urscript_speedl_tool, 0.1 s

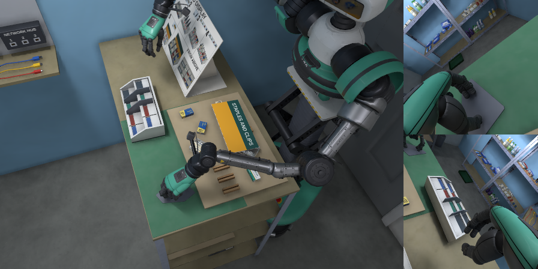R -158 876 1000, -1 100 -1, -62 -1 -78, 17, tips 15 31 124, 23 63 125, 7 63 125, -10 40 66, -21 38 59. L -61 1046 492, 0 100 0, 93 0 37, 41, tips 14 -19 124, 24 -74 125, 6 -75 125, -10 -40 67, -21 -39 60. Base. Camera 1926, 2 82 57, 100 -3 0

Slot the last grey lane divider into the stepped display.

speedl(in_tool([0.000, 0.000, 0.000, 0.00, 0.00, 0.00]), a=5) # right
rq_move(208) # right
set_thumb([0.000, 0.000, 0.000]) # right
set_index([0.000, 0.000, 0.000]) # right
set_middle([0.000, 0.000, 0.000]) # right
set_ring([0.000, 0.000, 0.000]) # right
set_little([0.000, 0.000, 0.000]) # right
speedl(in_tool([-0.072, -0.001, 0.000, 0.00, 0.00, 0.00]), a=5) # left
rq_move(149) # left
set_thumb([0.001, -0.002, 0.010]) # left
set_index([0.000, 0.000, 0.000]) # left
set_middle([0.000, 0.000, 0.000]) # left
set_ring([0.000, 0.000, 0.000]) # left
set_little([0.000, 0.000, 0.000]) # left
set_base([0.000, 0.000, 0.00])
